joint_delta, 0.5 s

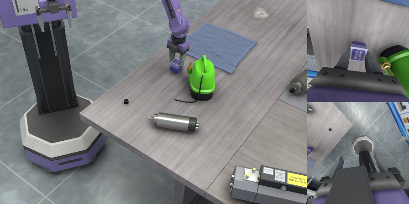R joints 143 4 65 84 114 100 -147, 421 51 1156, 0 0 -100, 0 -100 0, 94. L joints 144 46 -31 96 -13 -36 -80, 360 583 813, 0 0 -100, 82 57 0, 45. Torso joints 740. Camera 1751 -13 2007, -68 23 -70, 31 95 2

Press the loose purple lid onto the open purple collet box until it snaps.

L486506508494497506499490
